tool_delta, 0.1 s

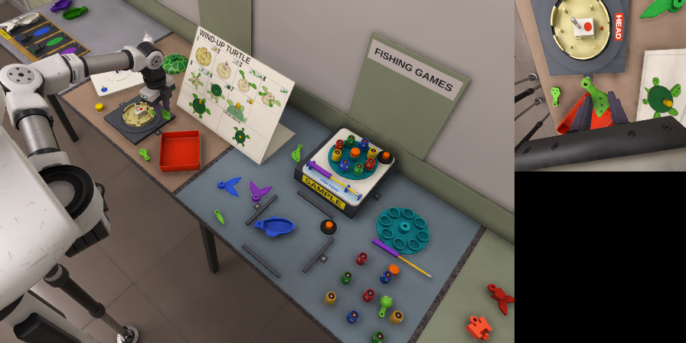R -305 939 932, -1 100 -1, 53 1 85, 28. Base. Camera 1036, 1 81 59, 100 -1 0

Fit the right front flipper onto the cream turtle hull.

R541525519500500500491 B500500500
